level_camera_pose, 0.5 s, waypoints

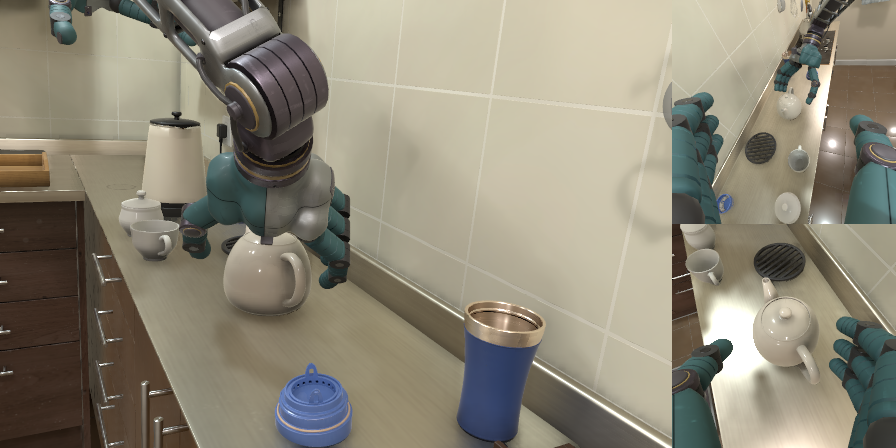R -79 258 806, -7 69 72, 100 1 9, 159, tips 0 -96 232, 37 90 234, 0 91 235, -37 90 235. L -362 -50 1074, 70 45 -56, -69 20 -69, 202, tips 0 120 232, 37 -117 234, 0 -117 234, -37 -117 234. Camera 1266, 2 25 97, 100 -8 0
R480564452493569572600501509159t500500500i500500500m500500500r500500500 L409488519570545444431520431202t500500500i500500500m500500500r500500500

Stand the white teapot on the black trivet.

R480576462494569572600501508126t500514500i500480500m500478500r500480500 L409487518570545444431521431202
